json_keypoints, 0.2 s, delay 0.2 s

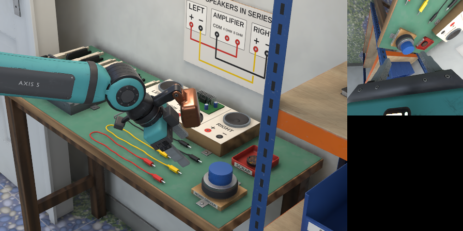R 586 -280 156, 54 -30 -79, 69 69 21, 80. Camera -231 -1012 875, 63 59 -50, 69 -72 2
{"arm": {"points": [521.2, -244.6, 250.5, 551.6, -314.8, 145.5, 620.6, -246.0, 166.8]}}

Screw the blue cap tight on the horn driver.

{"arm": {"points": [486.4, -226.8, 248.3, 540.5, -312.2, 166.7, 587.8, -224.5, 167.2]}}
